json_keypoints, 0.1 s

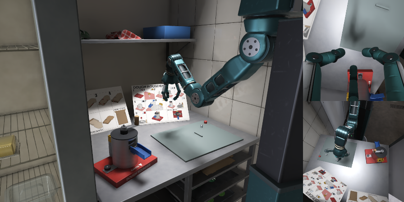R 610 118 262, 4 -2 -100, -100 0 -4, 42, tips 0 -29 152, 26 15 153, -26 15 152. Base. Camera -501 546 601, 92 -26 -29, -27 -96 -1
{"arm": {"points": [605.7, 120.6, 382.0, 641.7, 118.3, 263.3, 579.2, 118.0, 260.9], "thumb": [0.0, -29.4, 152.2], "index": [25.7, 14.8, 152.6], "middle": [-25.6, 14.8, 152.5]}, "base": [0.0, 0.0, 0.000]}

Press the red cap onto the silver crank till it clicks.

{"arm": {"points": [633.0, 62.2, 375.8, 670.8, 55.8, 257.8, 608.6, 61.6, 254.2], "thumb": [0.0, -29.0, 152.3], "index": [25.7, 14.6, 151.9], "middle": [-26.1, 14.9, 152.6]}, "base": [-0.1, 0.0, 0.000]}
